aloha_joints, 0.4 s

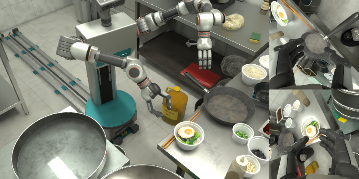R joints 131 18 -126 83 107 -39 166, 786 -91 210, 63 30 -72, -8 -90 -44, 30, tips 0 -25 145, 23 23 146, 0 23 146, -23 23 147. L joints 135 43 -121 76 -63 74 166, 652 275 234, 41 -15 -90, -66 63 -41, 59, tips 0 39 145, 23 -38 147, 0 -38 147, -23 -38 147. Torso joints 459. Base. Camera 1412 -644 1139, -61 38 -69, 53 85 0
[2.360, 0.746, -2.105, 1.333, -1.100, 1.297, 2.896, 0.47, 0.000, 0.039, 0.145, 0.023, -0.038, 0.147, 0.000, -0.038, 0.147, -0.023, -0.038, 0.147, 2.284, 0.315, -2.203, 1.455, 1.860, -0.682, 2.896, 0.24, 0.000, -0.025, 0.145, 0.023, 0.023, 0.146, 0.000, 0.023, 0.146, -0.023, 0.023, 0.147, 0.459, 0.000, 0.000, 0.000]

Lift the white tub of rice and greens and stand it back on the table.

done
